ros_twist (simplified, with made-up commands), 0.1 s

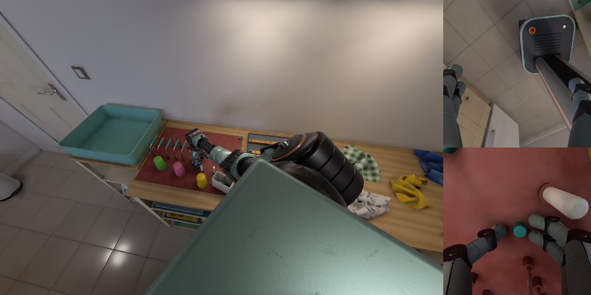R 540 -376 885, 0 0 -100, -19 98 0, 28, tips 0 -23 146, 12 22 147, -12 22 147. L 146 259 947, -5 -4 -100, -16 -99 4, 126, tips 0 75 145, 12 -74 147, -12 -74 147. Base. Head -50 51. Camera 100 -59 1682, 40 -49 -78, -77 -64 0

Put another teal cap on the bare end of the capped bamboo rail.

right_twist: {linear: {x: 0.000, y: 0.000, z: 0.000}, angular: {x: 0.00, y: 0.00, z: 0.00}}
right_gripper: {position: 0.027}
right_thumb: {thumb_x: 0.000, thumb_y: 0.020, thumb_z: 0.000}
right_index: {index_x: 0.000, index_y: -0.028, index_z: 0.000}
right_middle: {middle_x: 0.000, middle_y: -0.027, middle_z: -0.001}
left_twist: {linear: {x: 0.000, y: 0.000, z: 0.000}, angular: {x: 0.00, y: 0.00, z: 0.00}}
left_gripper: {position: 0.126}
left_thumb: {thumb_x: 0.000, thumb_y: 0.000, thumb_z: 0.000}
left_index: {index_x: 0.000, index_y: 0.000, index_z: 0.000}
left_middle: {middle_x: 0.000, middle_y: 0.000, middle_z: 0.000}
cmd_vel: {linear: {x: 0.000, y: 0.000}, angular: {z: 0.00}}
head: {pan: 0.00, tilt: 0.00}
